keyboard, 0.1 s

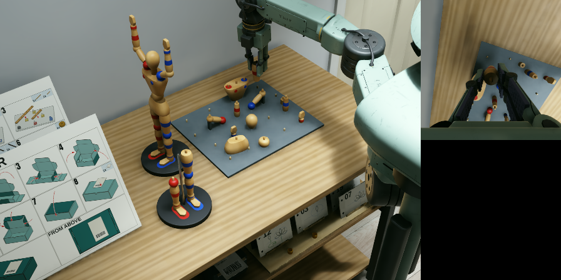R 93 947 1398, 6 99 9, 80 1 -60, 27. Base. Camera 1058, -3 66 75, 100 5 0

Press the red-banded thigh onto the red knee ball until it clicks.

> a4 r9 s22 x27
